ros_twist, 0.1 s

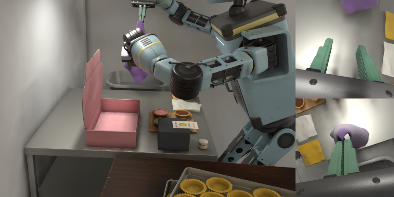R 507 -202 372, 7 49 -87, 99 -14 0, 2. L 518 35 200, -1 -70 -71, -100 2 -1, 41. Base. Camera 460 1450 580, 0 -94 -35, -100 -1 3

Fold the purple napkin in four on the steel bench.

right_twist: {linear: {x: 0.011, y: 0.001, z: 0.025}, angular: {x: -0.01, y: 0.00, z: -0.52}}
right_gripper: {position: 0.000}
left_twist: {linear: {x: 0.000, y: 0.000, z: 0.000}, angular: {x: 0.00, y: 0.00, z: 0.00}}
left_gripper: {position: 0.041}
cmd_vel: {linear: {x: 0.000, y: 0.000}, angular: {z: 0.00}}
